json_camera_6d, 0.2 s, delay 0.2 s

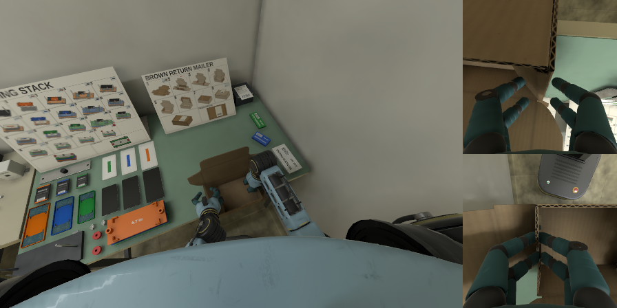R 101 140 718, 0 51 86, -93 32 -19, 0, tips 19 -10 128, 19 3 126, -19 6 128, -19 -6 128. L -98 171 676, -18 -24 95, -93 36 -9, 39, tips 18 25 131, 19 -30 132, -19 -25 131, -19 25 131. Base. Head -7 59. Camera 1579, 0 -52 -86
{"right": {"position": [0.101, 0.140, 0.718], "rotation": [0.369, 0.800, -0.474, -0.929, 0.316, -0.191], "gripper": 0.000, "thumb": [0.019, -0.010, 0.128], "index": [0.019, 0.003, 0.126], "middle": [-0.019, 0.006, 0.128], "ring": [-0.019, -0.006, 0.128]}, "left": {"position": [-0.098, 0.171, 0.676], "rotation": [0.323, 0.901, 0.289, -0.928, 0.361, -0.089], "gripper": 0.039, "thumb": [0.018, 0.025, 0.131], "index": [0.019, -0.030, 0.132], "middle": [-0.019, -0.025, 0.131], "ring": [-0.019, 0.025, 0.131]}, "base": [0.000, 0.000, 0.000], "head": [-0.119, 1.030]}

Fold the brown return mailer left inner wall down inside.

{"right": {"position": [0.101, 0.142, 0.721], "rotation": [0.370, 0.798, -0.476, -0.929, 0.316, -0.193], "gripper": 0.000, "thumb": [0.018, 0.006, 0.120], "index": [0.020, -0.024, 0.105], "middle": [-0.018, -0.025, 0.106], "ring": [-0.018, 0.025, 0.104]}, "left": {"position": [-0.102, 0.180, 0.695], "rotation": [0.283, 0.947, 0.152, -0.932, 0.309, -0.189], "gripper": 0.024, "thumb": [0.018, 0.026, 0.131], "index": [0.019, -0.025, 0.131], "middle": [-0.019, -0.026, 0.131], "ring": [-0.019, 0.025, 0.131]}, "base": [0.000, 0.000, 0.000], "head": [-0.119, 1.029]}
